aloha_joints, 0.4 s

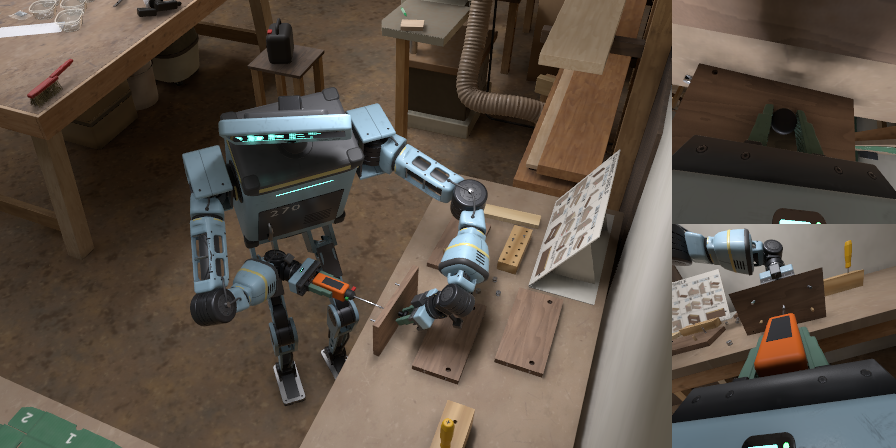R joints 85 17 -137 128 -60 -95 -74, 299 19 843, 78 63 1, 63 -78 -2, 42. L joints 105 36 -97 74 129 -86 -109, 479 168 842, -54 -45 -71, 64 -77 1, 30. Torso joints 405. Base. Camera 1560 -361 2312, -70 22 -68, 35 94 -5
[1.837, 0.632, -1.694, 1.290, 2.245, -1.508, -1.909, 0.28, 1.484, 0.298, -2.390, 2.237, -1.048, -1.660, -1.287, 0.38, 0.405, 0.000, 0.000, 0.000]

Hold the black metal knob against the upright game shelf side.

[1.839, 0.632, -1.694, 1.295, 2.245, -1.506, -1.905, 0.00, 1.461, 0.322, -2.350, 2.233, -1.057, -1.617, -1.305, 0.29, 0.405, 0.000, 0.000, 0.000]
